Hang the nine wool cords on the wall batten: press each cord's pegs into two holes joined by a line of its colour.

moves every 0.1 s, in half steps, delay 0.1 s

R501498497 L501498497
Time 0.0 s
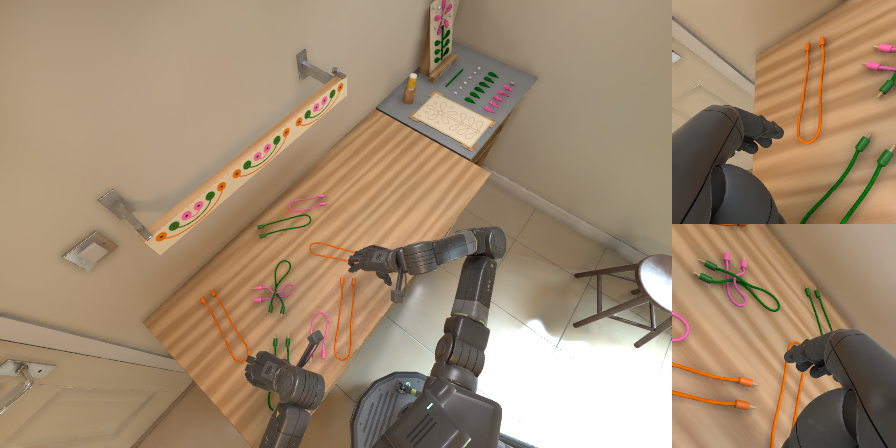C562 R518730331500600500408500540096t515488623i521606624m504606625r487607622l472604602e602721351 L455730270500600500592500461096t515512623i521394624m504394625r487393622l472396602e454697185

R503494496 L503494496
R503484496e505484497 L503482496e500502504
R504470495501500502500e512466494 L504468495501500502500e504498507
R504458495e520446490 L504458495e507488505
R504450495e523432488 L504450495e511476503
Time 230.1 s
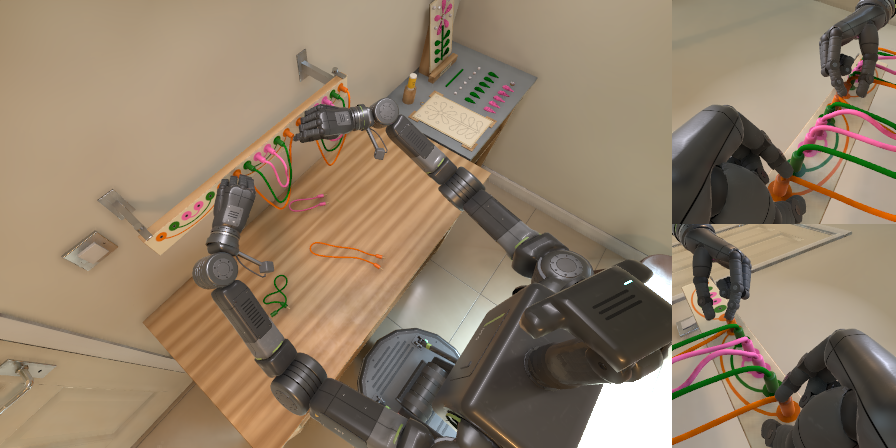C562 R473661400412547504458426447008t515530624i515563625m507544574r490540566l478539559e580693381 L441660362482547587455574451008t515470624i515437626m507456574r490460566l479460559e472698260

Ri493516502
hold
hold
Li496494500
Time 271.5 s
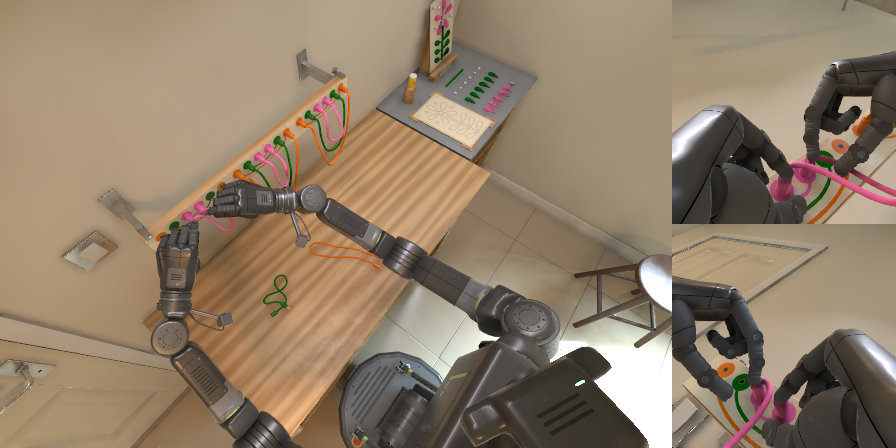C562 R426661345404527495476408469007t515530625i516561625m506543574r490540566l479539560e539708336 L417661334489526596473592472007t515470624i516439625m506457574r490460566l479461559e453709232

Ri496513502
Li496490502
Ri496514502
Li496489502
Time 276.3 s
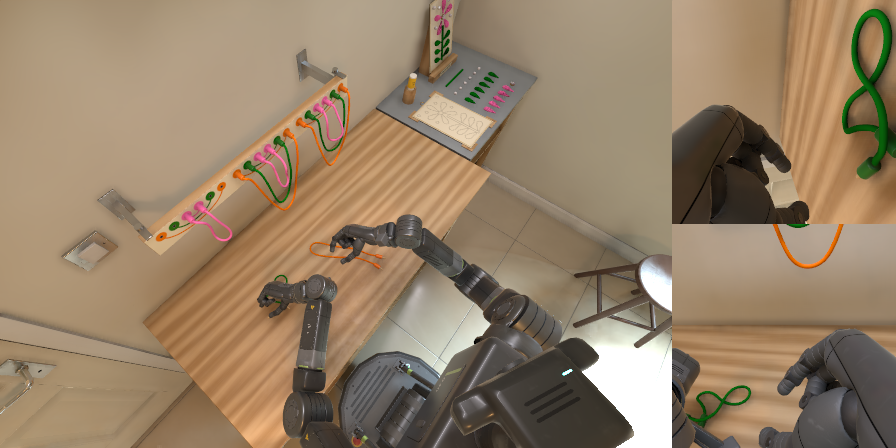C562 R496725346444571457435494576018t515524625i515570625m506543574r490540566l479539560e598741326 L439756313445565448572505431016t515475624i516432625m506457574r490460566l479461559e476726243

Le497500499
hold
hold
hold
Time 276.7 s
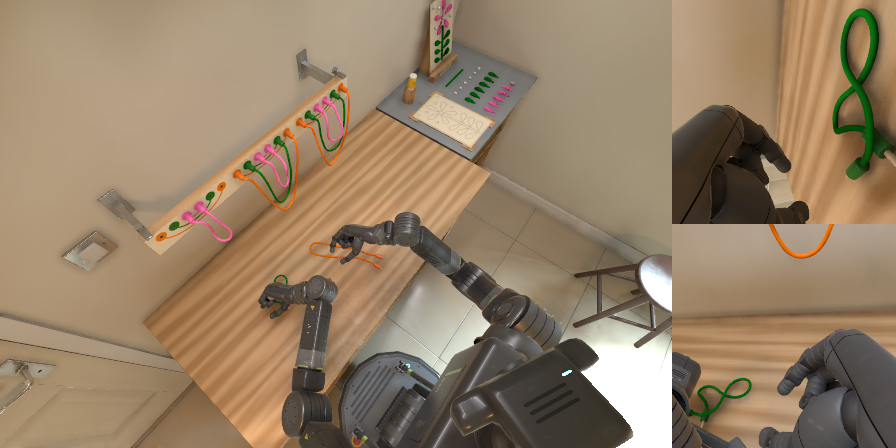C562 R496725346446571455436500577018t515524625i515570625m506543574r490540566l479539560e596740328 L440757313445565448572505431016t515475624i516432625m506457574r490460566l479461559e476726243

hold
hold
R498498496 L498498496
R497498495 L497498495
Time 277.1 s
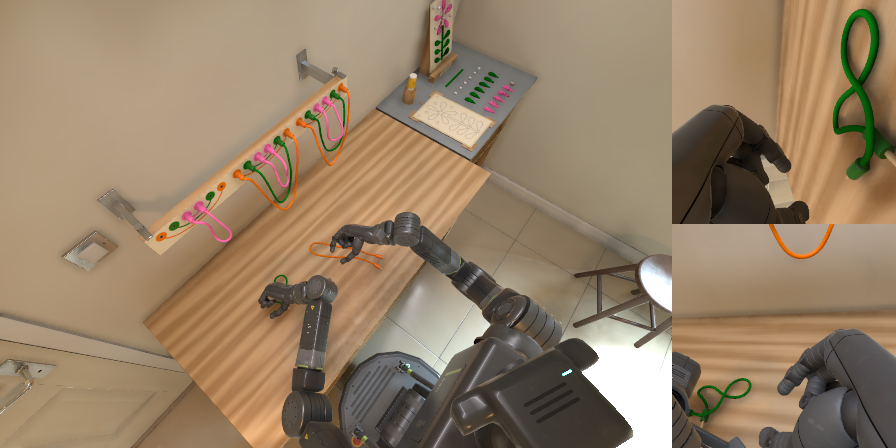C562 R496725346446571455436500577018t515524625i515570625m506543574r490540566l479539560e596740328 L440757313445565448572505431016t515475624i516432625m506457574r490460566l479461559e476726243

hold
hold
hold
L504510503500506500500e495498498
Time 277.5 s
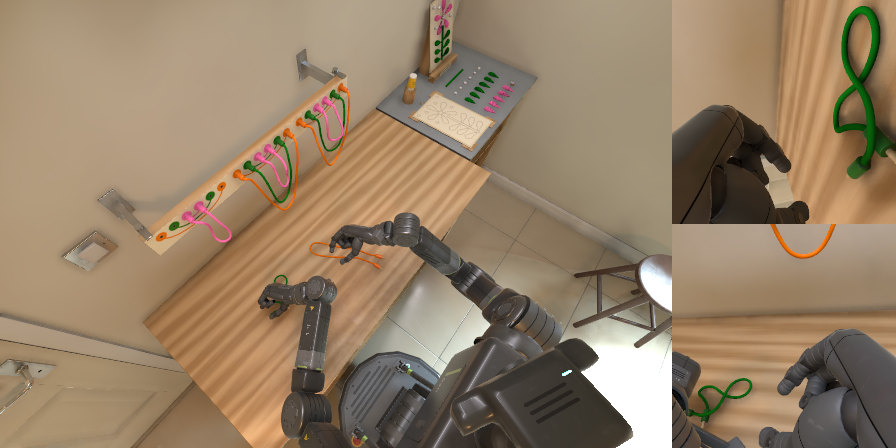C562 R495725345446571455436500577018t515524625i515570625m506543574r490540566l479539560e596740328 L439757313445565448572505431016t515475624i516432625m506457574r490460566l479461559e476726243

L509526504500512500500e489498492
R501498497 L510542506500518500500e494504488
L513550507500520500500e501512484
L509550504500518500500
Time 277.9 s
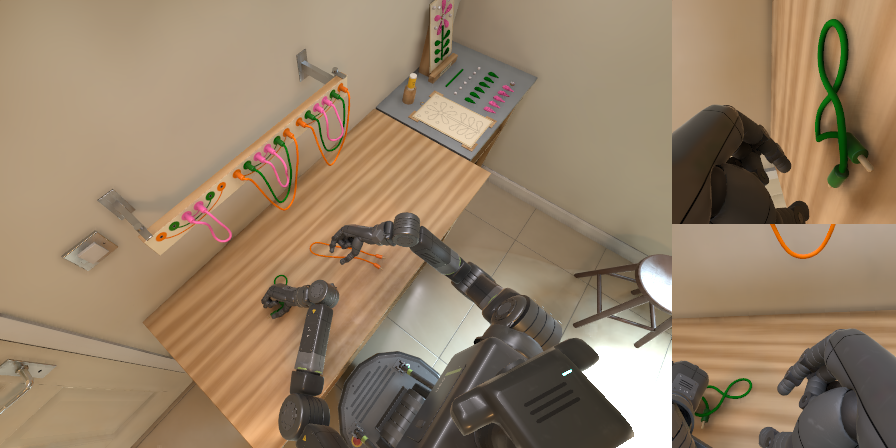C562 R495725345446571455436500577018t515524625i515570625m506543574r490540566l479539560e596740328 L441763315441565453565505424016t515475624i516432625m506457574r490460566l479461559e474726241

L504544500502514499500
L501532497
L501520497
L502510499500500500500
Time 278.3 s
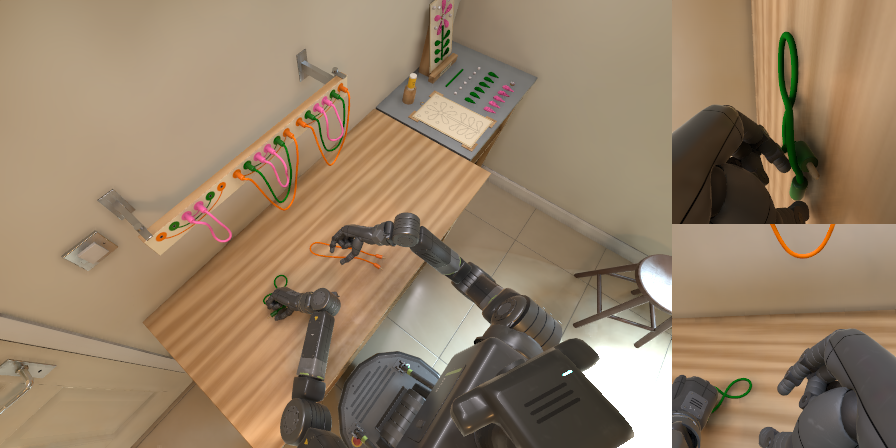C562 R495725345446571455436500577018t515524625i515570625m506543574r490540566l479539560e596740328 L441772315437565458559505420016t515475624i516432625m506457574r490460566l479461559e475729238

hold
hold
Lt502500501
hold
Lt502496500i500503500
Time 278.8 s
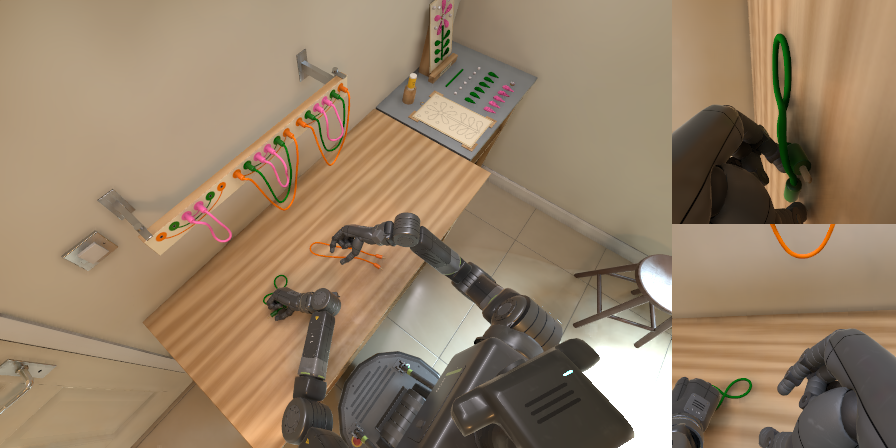C562 R495725345446571455436500577018t515524625i515570625m506543574r490540566l479539560e596740328 L442773316437565458559505419016t513475624i516432625m506457574r490460566l479461559e476729239

L498502496t502495500
L499504498t502494500
Li499503500
Lt503494500
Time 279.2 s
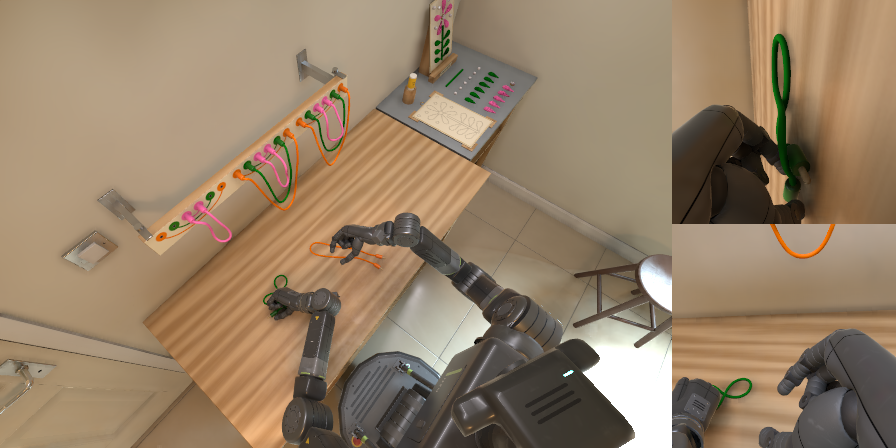C562 R495725345446571455436500577018t515524625i515570625m506543574r490540566l479539560e596740328 L442773316437565458559505420012t512472625i515434625m506457574r490460566l479461559e476729239

Lt503494500i500504501
L498502496t503493500i500504501
Lt503493500i501505500
Lt503494499i501508499
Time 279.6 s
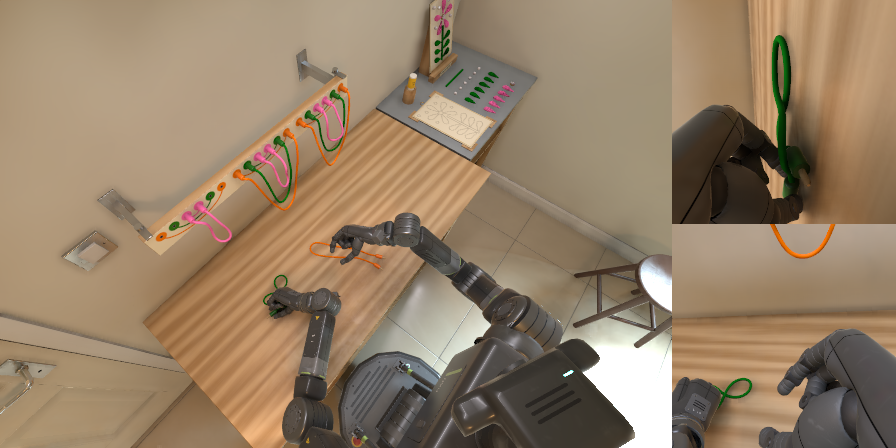C562 R495725345446571455436500577018t515524625i515570625m506543574r490540566l479539560e596740328 L442773316437565458559505419005t513466625i515436626m506457574r490460566l479461559e476729239

Lt502494499i501509499
L500488496t502497499i501505499
L500464496t503492498i502510497r500500499
L500428500503506496500t503485495i503515494m500500497r500500497l500500497
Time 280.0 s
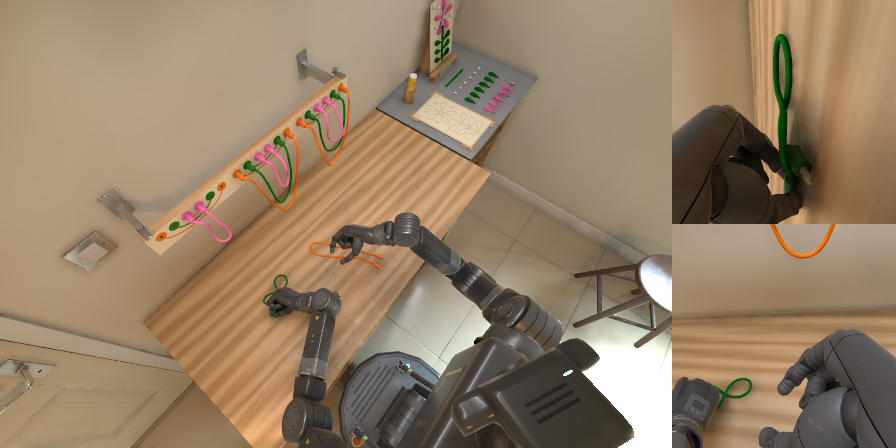C562 R495725345446571455436500577018t515524625i515570625m506543574r490540566l479539560e596740328 L442772315437565458559505419002t514465625i516440626m506457574r490460566l479461559e476729239

L502400504505516493500t502487496i502512496
L503386505508526489500t501489497i501509497m500500497r500500497l501500497e446474474
L503382505510532488500i501510497m500500497r500500497l501499498e443468473
L504380507509536486500t502487496i502512496m500500497l501499498
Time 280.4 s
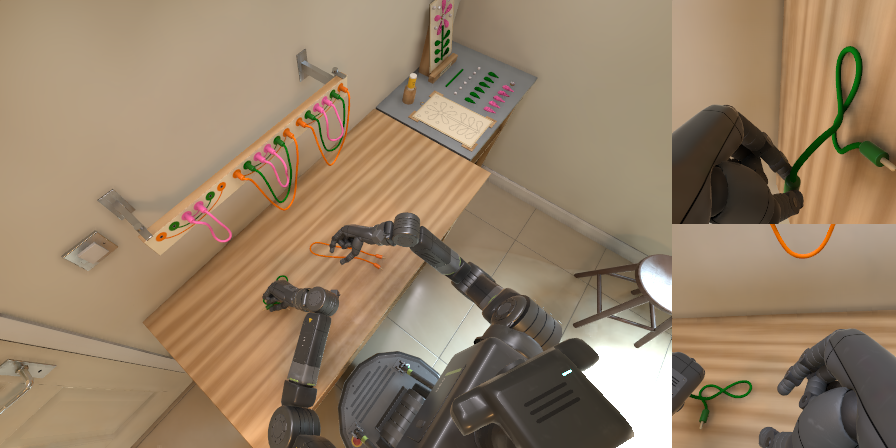C562 R495725345446571455436500577018t515524625i515570625m506543574r490540566l479539560e596740328 L442753317436570469549505413001t514464625i516441626m506457571r490460563l479461556e469726235

L505382509509536486500t502488497i501510497m500500497r500500497l500500498
R495504496 L505384509509536486500t502487496i501512496m500500497l500500498
R487512493 L505384509510538488500t502489497i501511497m500500497r500499497l500500498
R478522489 L504382507510538488500m500500497l500499498
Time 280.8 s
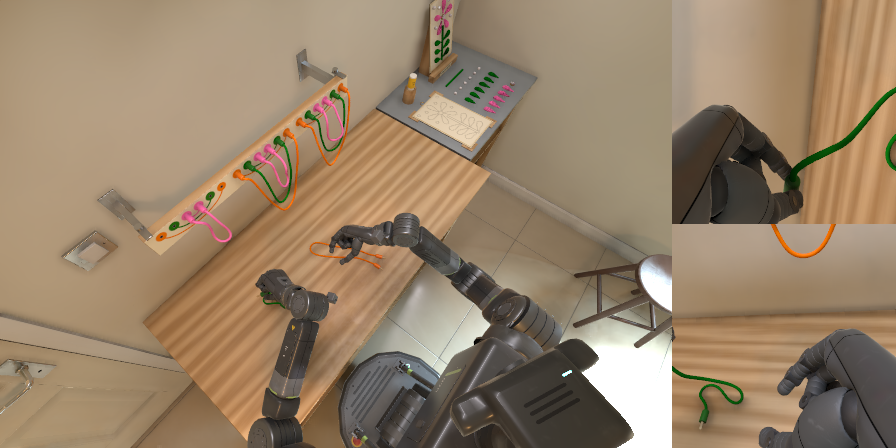C562 R495725345446571455436500577018t515524625i515570625m506543574r490540566l479539560e596740328 L443730320437577490525508404001t514464625i516440626m506456567r490460559l479460554e459719231

R470530486 L503386505509538491500t502487496i502513496m500500497r500499498l500499498e462450493
R465536484 L503384505510538493500t502485495i502514495r500499498
R464536483 L502384504510538493500t502484494i503516494m500499498l500499499
R464538483 L501384502511538494500t502482493i503517493r500499499
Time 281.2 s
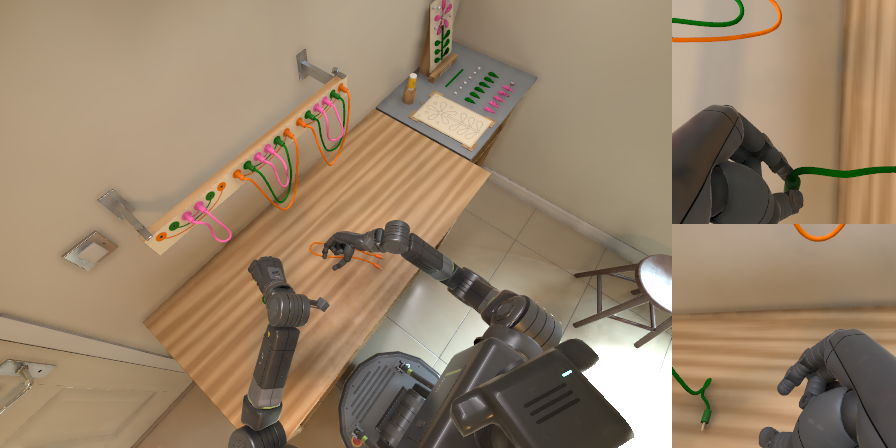C562 R489732343446571455436500577018t515524625i515570625m506543574r490540566l479539560e593742325 L444707323442581511499514401001t514464625i516441626m506456564r490459557l478459552e452710229

R464538483 L501386502514536497500t502480493i503519493r499498499
R467536484 L503394501515536499500t503480493
R467536484 L502406499518536500500
R465536484 L500424496519534502500t503481493
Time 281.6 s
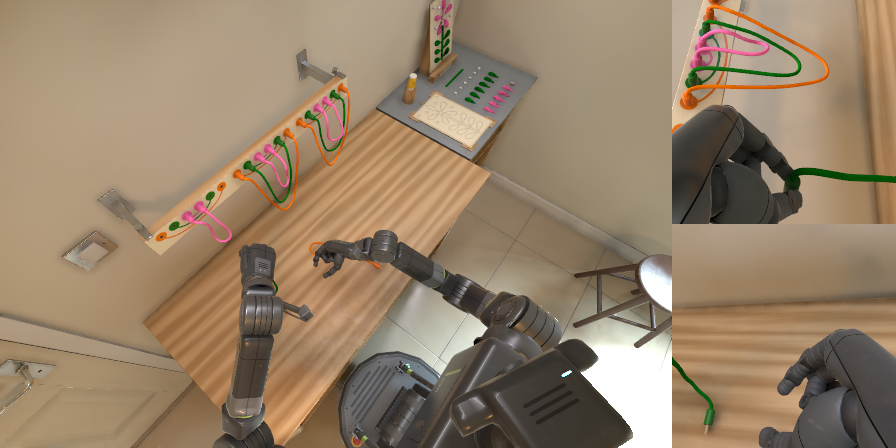C562 R481740340446571455436500577018t515524625i515570625m506543574r490540566l479539560e589745321 L445685324449580533474523406001t514464625i516441626m506455563r490457556l478458551e447700229

R465536484 L499442494522532502500
R465536484 L499458494524532503500t503483495i503516494
R465538484500500500500 L498470492528532501500t503485495i503515494
R465538484 L499476494526528502500t503483495i503516494
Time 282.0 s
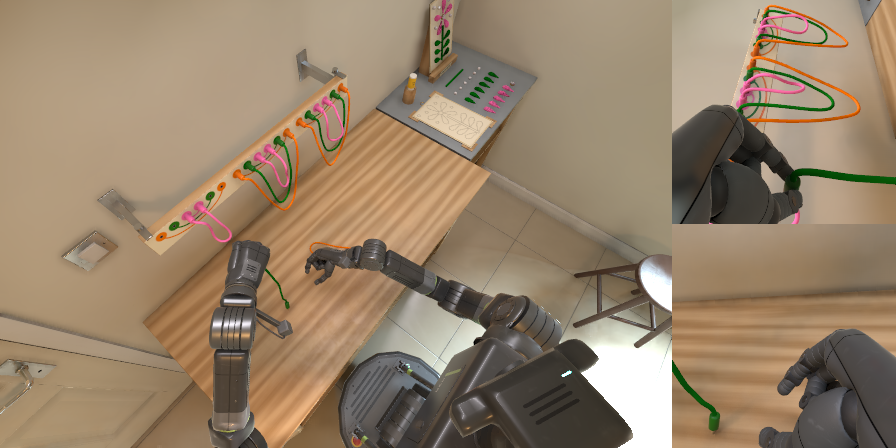C562 R474748337446571455436500577018t515524625i515570625m506543574r490540566l479539560e585746317 L445673325458572555454536419001t514464625i516441626m506455563r490457556l478458551e445699225

R465536484 L499478494522522500500t502485495i502514495
R468534485 L500474496516514501500t502486496i501513496
R473530487 L501470497t502490497i501509497
R479522490 L502464499
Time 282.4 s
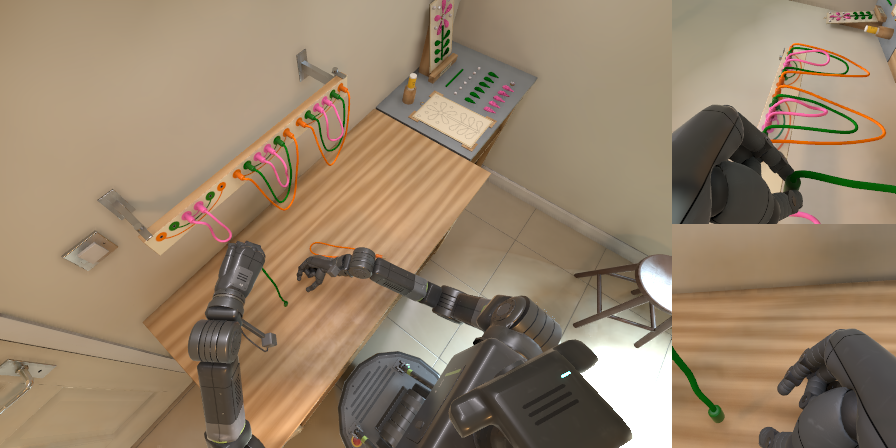C562 R467756334446571455436500577018t515524625i515570625m506543574r490540566l479539560e580747313 L444668324466563570443546432001t513464625i516441626m506455563r490457556l478458551e445703221

R486514494 L503460501
R491508496e498498505 L504468500r500500501
L504480498
R502500499
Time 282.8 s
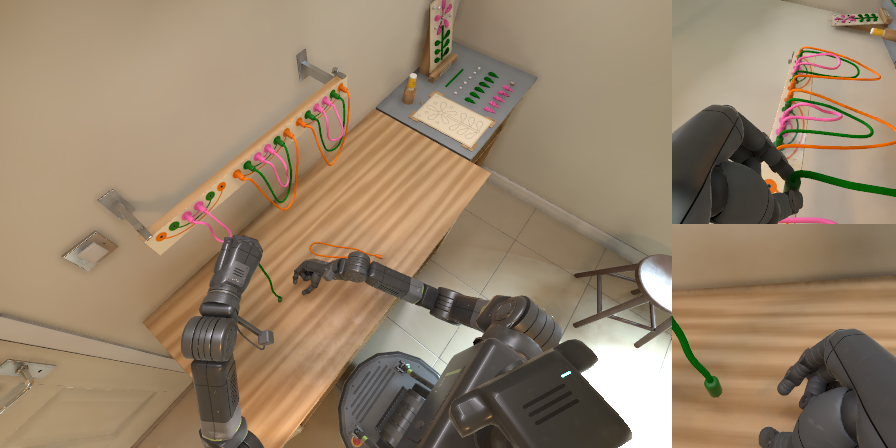C562 R464759333446571455436500577018t515524625i515570625m506543574r490540566l479539560e578748312 L445662325466563570443546432001t514464625i516441626m506455563r490457556l478458551e444698223

hold
hold
R502498499
hold
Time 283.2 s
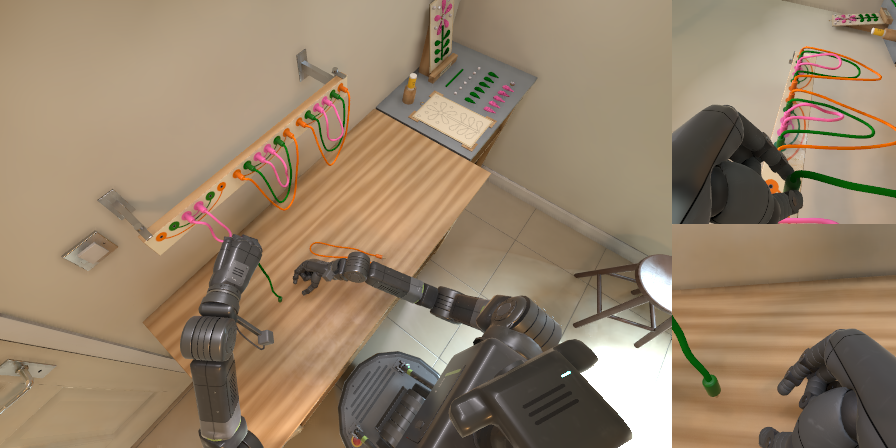C562 R464759333446571455436500577018t515524625i515570625m506543574r490540566l479539560e578747313 L445662324466563570443546432001t514464625i516441626m506455563r490457557l478458551e444698223

R503498501 L503500501
R504498503
hold
hold
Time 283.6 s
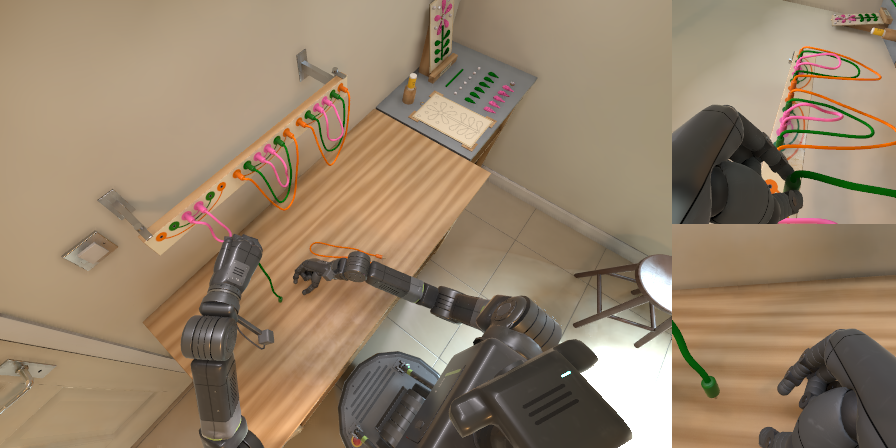C562 R464759333446571455436500577018t515524625i515570625m506543574r490540566l479539560e578747313 L445662325466563570443546432001t514464625i516441626m506455563r490457557l478458551e444698223

hold
hold
hold
hold
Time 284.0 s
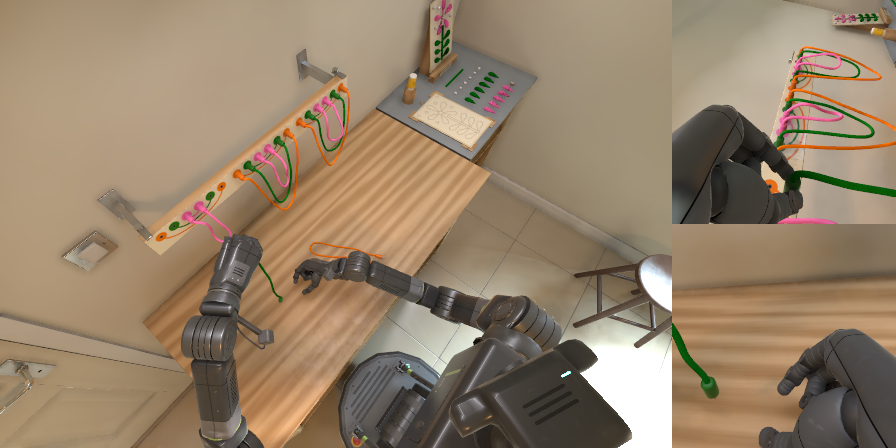C562 R464759333446571455436500577018t515524625i515570625m506543574r490540566l479539560e579747313 L445662325466563570443546432001t514464625i516441626m506455563r490457557l478458551e444698223

hold
hold
hold
hold
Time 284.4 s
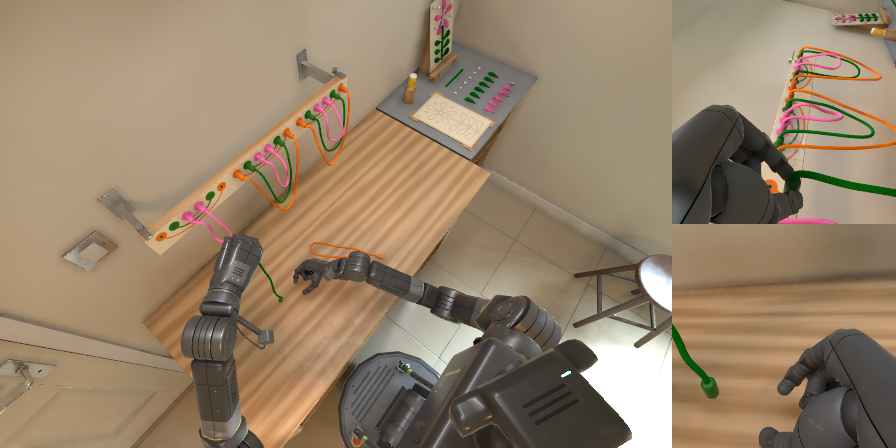C562 R464759333446571455436500577018t515524625i515570625m506543574r490540566l479539560e579747313 L445662325466563570443546432001t514464625i516441626m506455563r490457557l478458551e444698223

R498498496
R480498483497500506500e489500497
R459496469491498514500e485496506
R443496460490498519500e482490514
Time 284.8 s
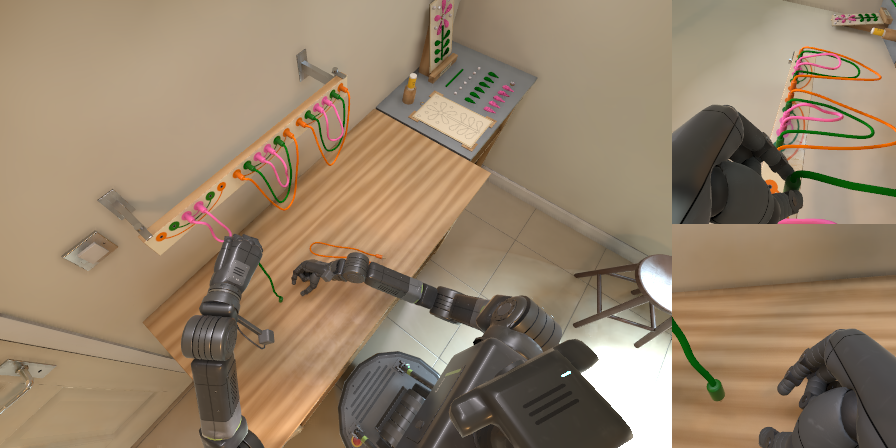C562 R462759331444569454436500577018t515524625i515570625m506543574r490540566l479539560e578747313 L445662325466563570443546432001t514464625i516441626m506455563r490457557l478458551e444698223

R441496461490500519500e480488517
R453496466490500519500e482490514
R469498475492500515500e488496506 L504498498
R486498487496500509500
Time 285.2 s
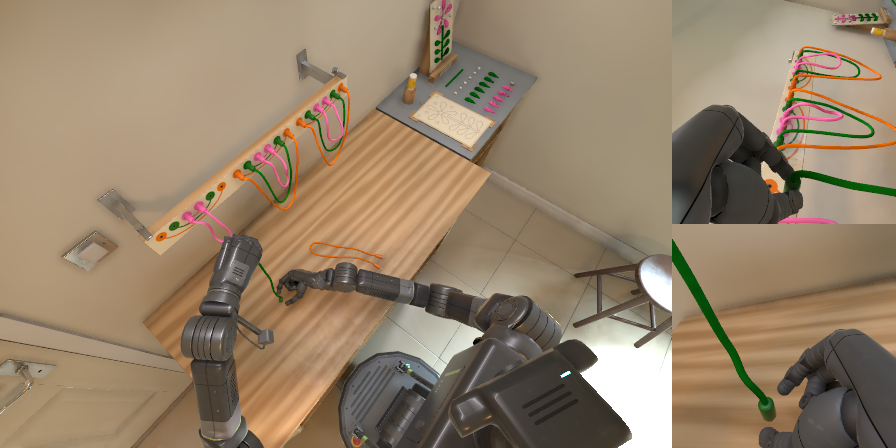C562 R451758323437558448435497576018t515524625i515570625m506543574r490540566l479539560e574745316 L445662325466563570443546432001t514464625i516441626m506455563r490457557l478458551e444698223

hold
hold
hold
R503496501498500501500t501504500i500498500
R505496502497500504500t501506500i500496500
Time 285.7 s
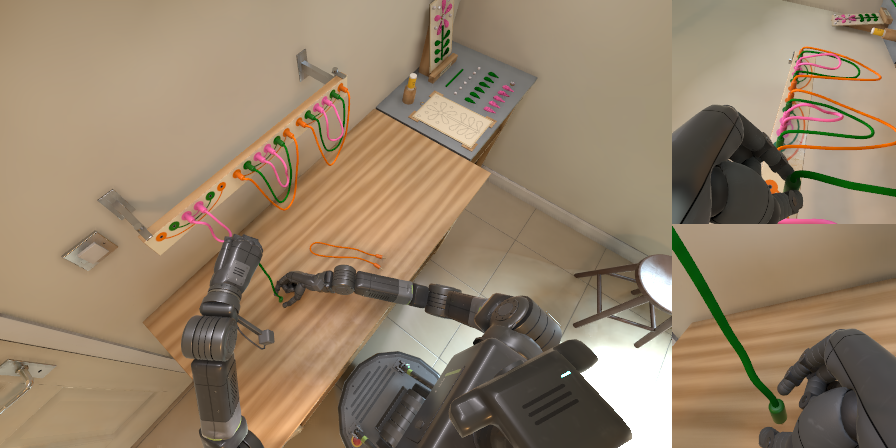C562 R449758323435556448435497576018t515524625i515570625m506543574r490540566l479539560e573745316 L445662325466563570443546432001t514464625i516441626m506455563r490457557l478458551e444698223

Rt501506500i500495500
R502498499499500503500t500506500i500495500
Rt500505500i500495500
R502500499t499505500i500495500
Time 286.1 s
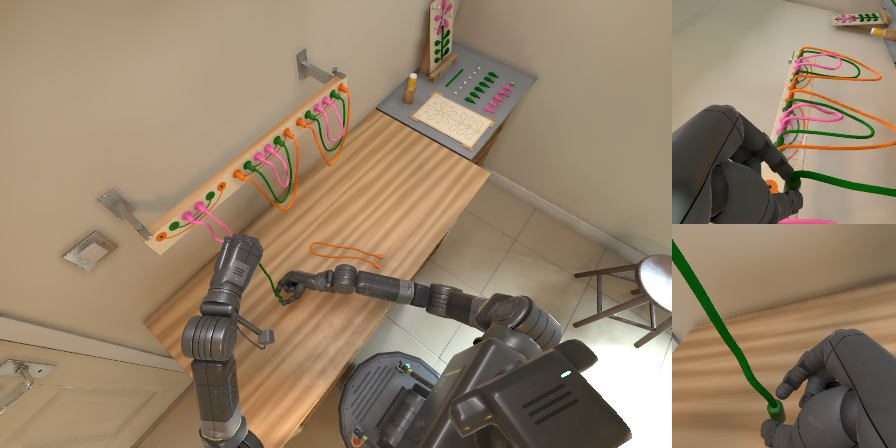C562 R450758323434554447435496576008t515531625i515565625m506543574r490540566l479539560e574745316 L445662325466563570443546432001t514464625i516441626m506455563r490457557l478458551e444698223

Rt500505500i500495500
Rt500506500i501495500
Rt500502500i500498500
Rt501506498i501494498r500500499l500500499
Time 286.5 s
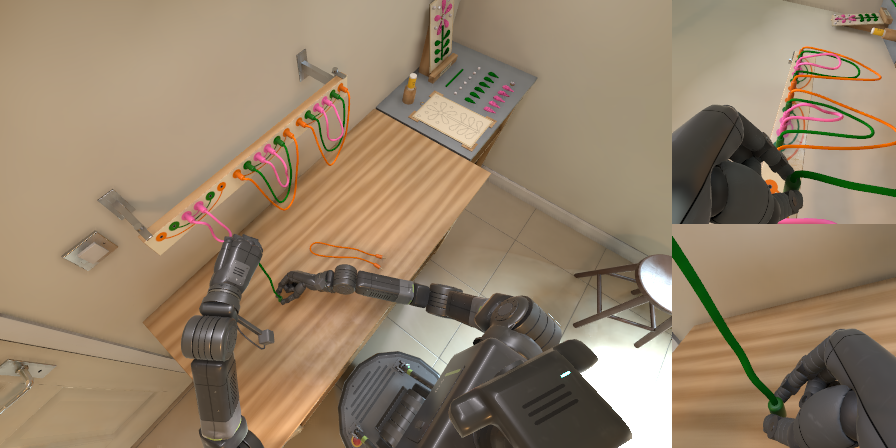C562 R450758323434554447435496576002t515535625i516561626m506543574r490540566l479539560e574745316 L445662325466563570443546432001t514464625i516441626m506455563r490457557l478458551e444698223

Rt501511496i502489496m500500497r500500497l500500498
Rt501515494i502485494l501500497
Ri502486495m500500497r500500497
Rt501515495i502486495m500500497r500500497l501501497
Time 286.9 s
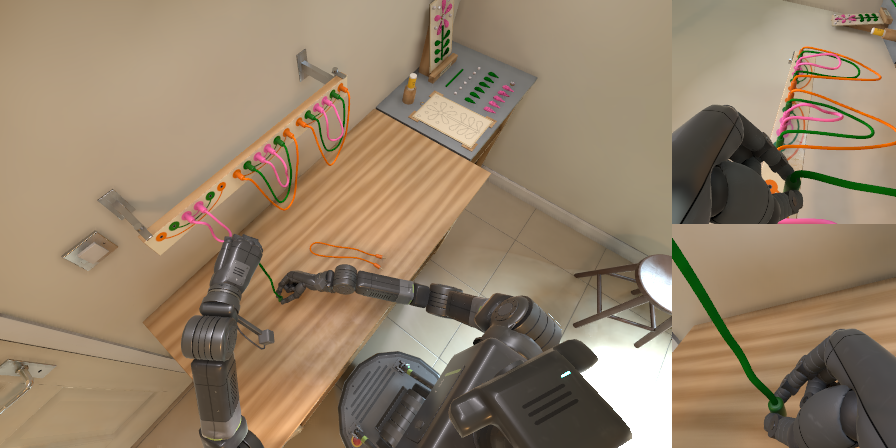C562 R450758323434554447435496576000t515536624i516560625m506544572r490540564l479539557e574745316 L445662325466563570443546432001t514464625i516441626m506455563r490457557l478458551e444698223

R498482501505496502500m500500497r500500497 L499496498
R495456507515488503500m500500497r500500497l500500498 L495494498503500496500
R489426514524482503500t502515495m500500497r500500497l500500498 L488490499504500495500
R488402520530480505500 L482490500506500495500
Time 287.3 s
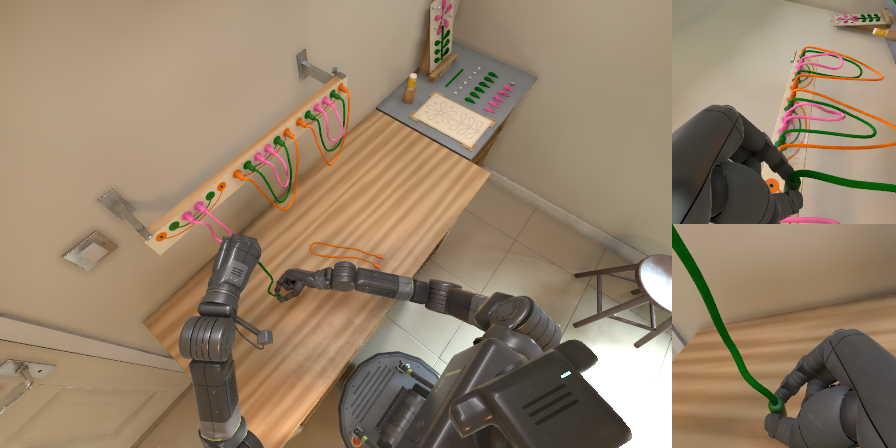C562 R449753324436556447432491573000t515536624i516560625m506544568r490540560l479539555e574744318 L444662325467562571444547432001t514464625i516441626m506455563r490457557l478458551e444698223

R486388521531478504500m500500497r500501498l500501498 L479488499506500495500
R486384521531478504500 L478488498506500495500
R485386519532478506500m500500497r500501498l500501498 L481488498505500497500
R486388521534480505500 L481486498507500496500
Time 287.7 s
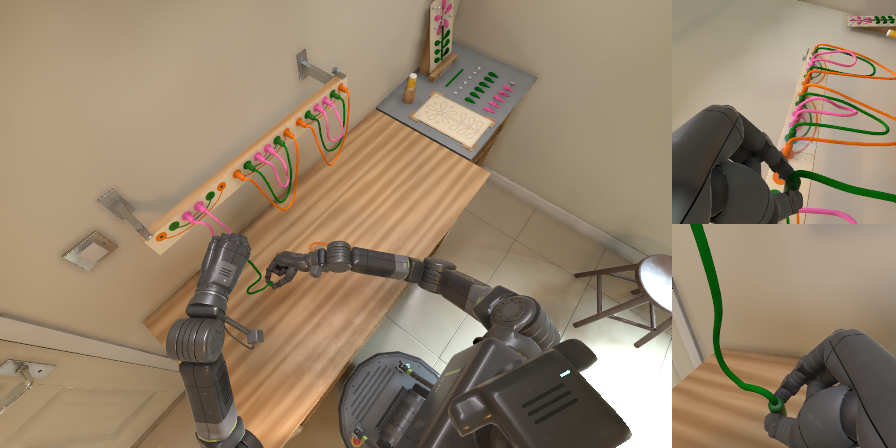C562 R446732328442565452423474558000t515536624i516560625m506544565r490540558l479540552e568734332 L439660325469561573446552434001t514464625i516441626m506455563r490457557l478458551e444698223

R487392518534482505500 L479486499506500495500
R487392518535484507500m500501499r500502499l500501499 L479488499506500495500
R488396515535484507500 L479488499505500497500
R489398517536486508500 L481488498507500496500
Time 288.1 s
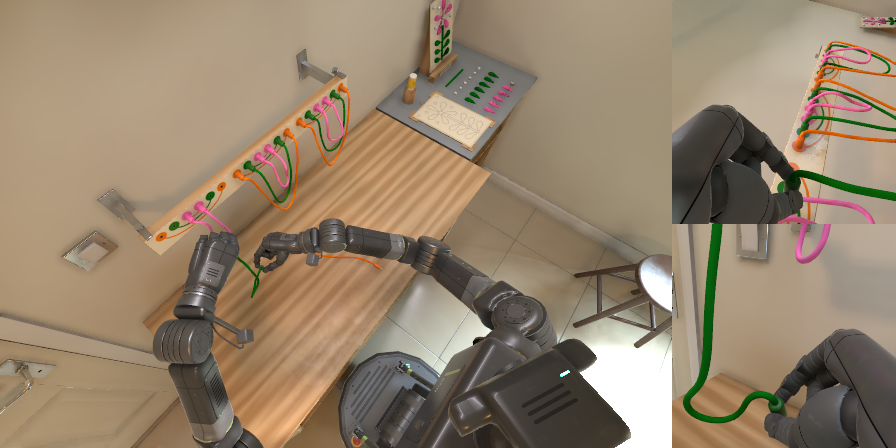C562 R443711333444574462418459540001t515536624i516560625m506544563r490542556l478541551e562721342 L435657325471559576447556436001t514464625i516441626m506455563r490457557l478458551e444698223

R489400517535488511500 L481486498506500495500
R490402516535488511500 L481488498506500495500
R489406514535488511500 L479486499506500495500
R490408516536488513500 L479488499506500495500t503490497m500500501
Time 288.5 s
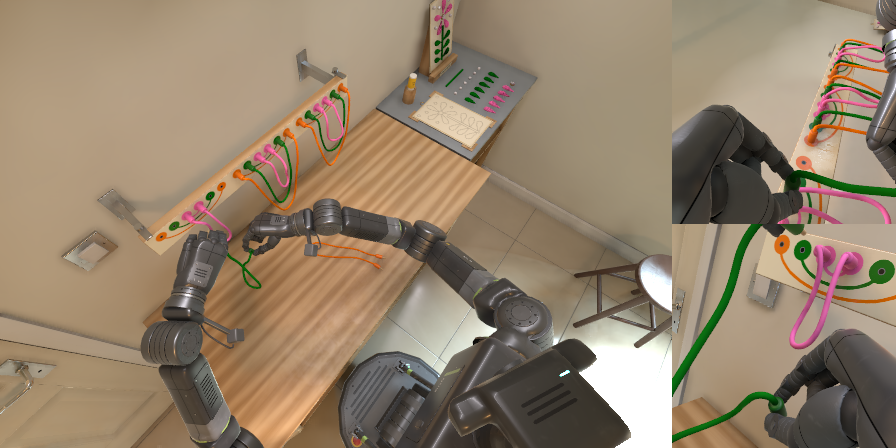C562 R440691337442578475419446520001t515536624i516560625m506545563r490542556l478542551e556709348 L431655325473556578449561439001t514464625i516441626m506455563r490457557l478458551e444698223

R491414514535490516500 L479488499506500495500
R493414513534490518500 L481488498505500497500
R493418513532490519500 L479486499505500497500
R493420513532490519500 L481486498506500495500
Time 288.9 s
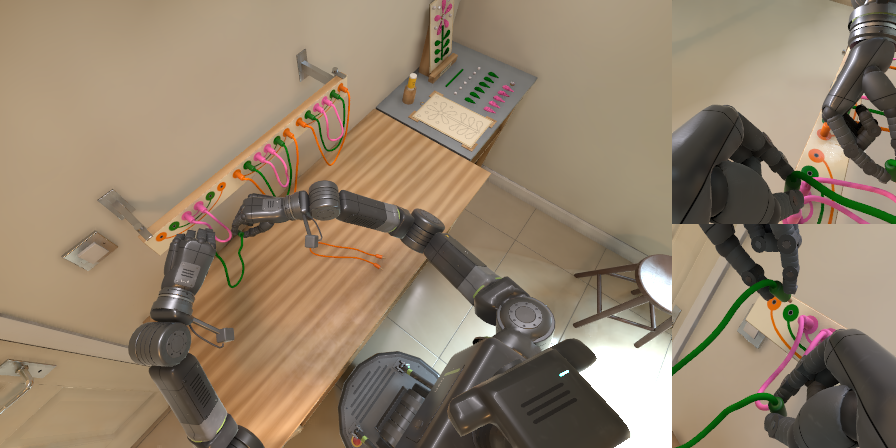C562 R438674340435575489425434499001t515536624i516560625m506545563r490542556l478542551e552698351 L426653325475554580451565441002t515464625i516441626m506455564r490457557l478458551e444697224

R495426512532490519500 L479488499506500495500
R495430512532490522500 L479490499506500495500
R495436512532488522500 L479488499507500496500
R496440509530488523500 L479488499507500496500
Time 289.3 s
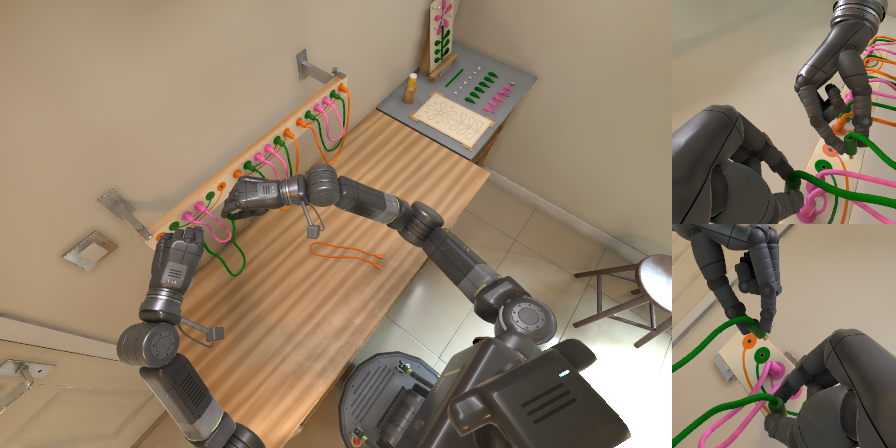C562 R436659344425566500435427479001t515536624i516560625m506545563r490542556l478542551e550691352 L422651326477551583454569444002t515464625i516441626m506455564r490457557l478458551e444696225

R497448508530486523500 L481488498506500495500
R500462504530486523500 L484488499504500495500
R502474504528488519500 L488490499504500495500
R501486502523490518500 L493492499505500497500
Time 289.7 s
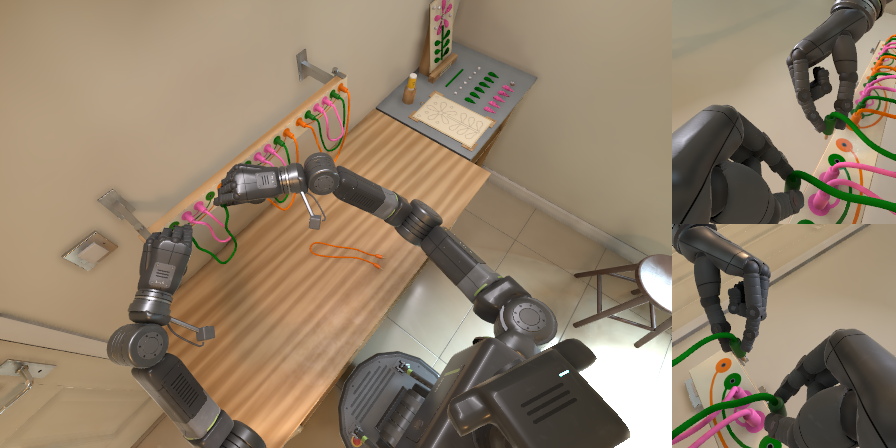C562 R434650345415553505450424458001t515536624i516560625m506545563r490542556l478542551e548688351 L418649326479549585456573447002t515464625i516441626m506455564r490457557l478458551e444696226

R503492501515492512500
R502496499 L501498497502500499500
hold
hold
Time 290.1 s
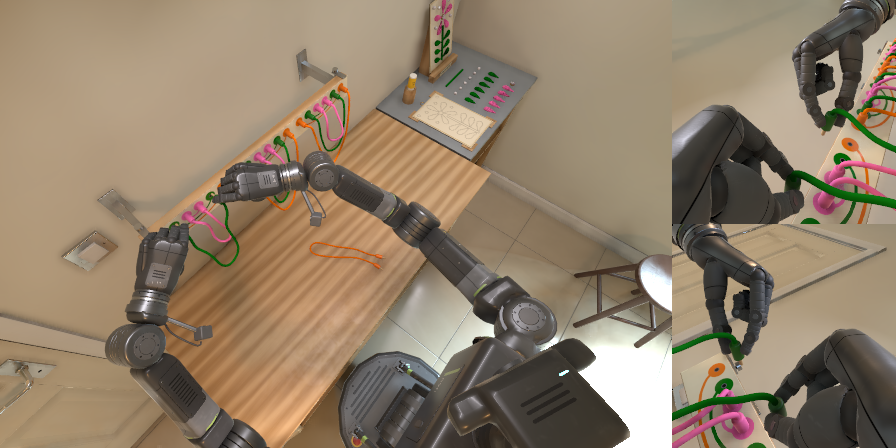C562 R434648346412547505457425449001t515536624i516560625m506545563r490542556l478542551e547690350 L417649326480547586457574449002t515464625i516441626m506455564r490457557l478458551e445696227

L502496499
hold
hold
L504498498
